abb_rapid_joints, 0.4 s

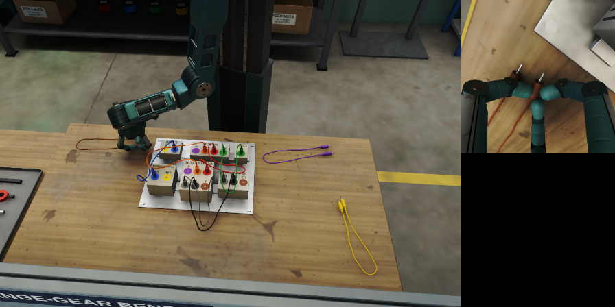R joints 40 3 84 -38 -103 -69, 253 -235 843, 0 -1 -100, 90 43 -1, 12, tips 0 -17 136, 11 6 135, -11 7 135. Torso joints 825. Base. Camera 901 438 1866, -58 -27 -77, -42 91 0
MoveAbsJ [40.1,3.0,84.3,-37.8,-103.0,-69.1], vmax, fine, tool0;
g_MoveTo 12.1;
Set_thumb [0.0,-17.4,136.2];
Set_index [10.8,6.2,135.0];
Set_middle [-11.4,6.6,135.0];
Set_torso [824.7];
Set_base [0.0,0.0,0.0];

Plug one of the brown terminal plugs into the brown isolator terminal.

MoveAbsJ [40.7,2.7,84.7,-37.0,-102.6,-69.7], vmax, fine, tool0;
g_MoveTo 0.0;
Set_thumb [0.0,-10.5,132.2];
Set_index [7.8,2.2,133.0];
Set_middle [-8.4,2.6,133.0];
